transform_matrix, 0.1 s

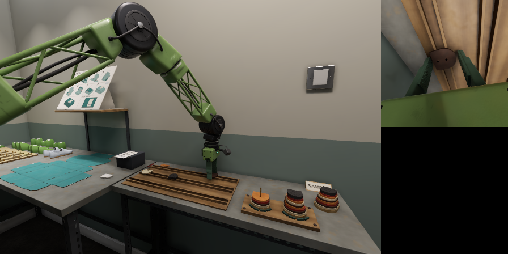R 977 -8 18, 0 0 -100, -92 -40 0, 57. Base. Camera 408 -524 357, 65 75 -14, 76 -65 -2
matrix: 0.396 -0.918 -0.001 0.977 -0.918 -0.396 0.000 -0.008 0.000 0.001 -1.000 0.018; gripper: 0.057
base: 0.000 0.000 0.000

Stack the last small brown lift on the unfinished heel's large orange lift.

matrix: 0.396 -0.918 -0.001 0.977 -0.918 -0.396 0.000 -0.008 0.000 0.001 -1.000 0.019; gripper: 0.040
